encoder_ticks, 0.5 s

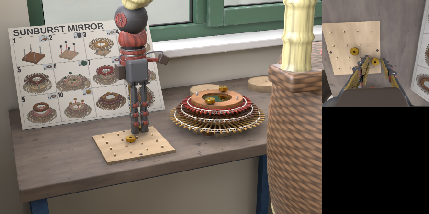R joints -40 35 40 81 0 24 -56, 465 362 33, 0 0 -100, 100 10 0, 38. Torso joints 320. Camera -647 569 474, 92 -23 -33, -25 -97 -3
1595,2441,2504,2973,2046,2318,1416,38,320

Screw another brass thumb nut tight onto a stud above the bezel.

1595,2441,2505,2973,2046,2318,1416,17,320
